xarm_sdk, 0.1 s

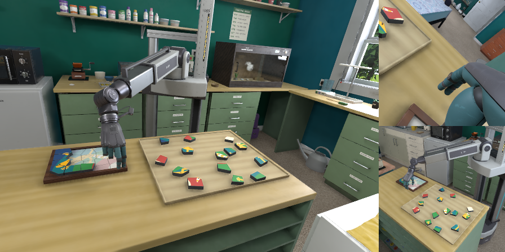R 756 -108 62, -1 -1 -100, 86 51 -1, 63, tips 15 8 122, 24 86 123, 6 87 123, -9 32 78, -18 33 70. Base. Camera 1405 137 490, -92 0 -38, -4 100 9
arm.set_servo_cartesian([756.0, -107.9, 62.1, -179.5, 0.2, 120.9])
arm.set_gripper_position(573)
arm.move_thumb(15.0, 8.5, 122.0)
arm.move_index(23.9, 85.9, 123.0)
arm.move_middle(6.5, 86.7, 122.9)
arm.move_ring(-8.8, 31.6, 78.2)
arm.move_little(-18.1, 32.5, 69.7)
base.move(0.0, 0.0, 0.0)

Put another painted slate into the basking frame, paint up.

arm.set_servo_cartesian([748.5, -50.0, 62.2, -179.5, 0.2, 126.9])
arm.set_gripper_position(576)
arm.move_thumb(15.1, 8.7, 122.0)
arm.move_index(23.8, 85.2, 122.9)
arm.move_middle(6.4, 87.0, 122.6)
arm.move_ring(-8.8, 31.5, 77.9)
arm.move_little(-18.0, 32.8, 70.8)
base.move(0.1, 0.0, 0.0)
